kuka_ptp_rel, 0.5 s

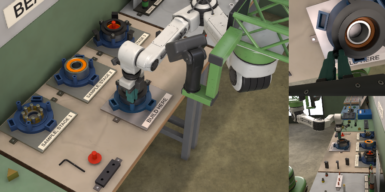R joints 48 87 -98 133 83 -86 -90, 731 71 82, 0 0 -100, -6 -100 0, 11. Torso joints 404. Base. Camera 91 1066 1364, 35 -59 -73, -86 -51 0

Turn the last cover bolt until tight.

PTP_REL {A1 0.34, A2 -3.14, A3 1.84, A4 -0.12, A5 -0.97, A6 -3.38, A7 59.11}
GRIP(6.5)
